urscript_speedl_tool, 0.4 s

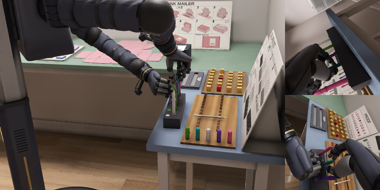R 108 485 1273, 0 100 -1, 69 1 72, 20, tips 15 29 124, 24 64 125, 6 65 126, -10 40 66, -21 39 59. L 108 549 1272, 93 26 -27, 28 -1 96, 0, tips 15 -37 124, 16 -56 125, 6 -45 63, -10 -43 56, -22 -42 51. Base. Camera 615, -2 39 92, 100 5 0

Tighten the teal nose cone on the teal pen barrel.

speedl(in_tool([-0.002, -0.001, 0.000, -0.01, -0.01, -1.11]), a=5) # right
rq_move(202) # right
set_thumb([0.000, 0.000, 0.000]) # right
set_index([0.000, 0.000, 0.000]) # right
set_middle([0.000, 0.000, 0.000]) # right
set_ring([0.000, 0.000, 0.000]) # right
set_little([0.000, 0.000, 0.000]) # right
speedl(in_tool([0.000, 0.000, 0.000, 0.00, 0.00, 0.00]), a=5) # left
rq_move(255) # left
set_thumb([0.000, 0.000, 0.000]) # left
set_index([0.000, 0.000, 0.000]) # left
set_middle([0.000, 0.000, 0.000]) # left
set_ring([0.000, 0.000, 0.000]) # left
set_little([0.000, 0.000, 0.000]) # left
set_base([0.000, 0.000, 0.000])
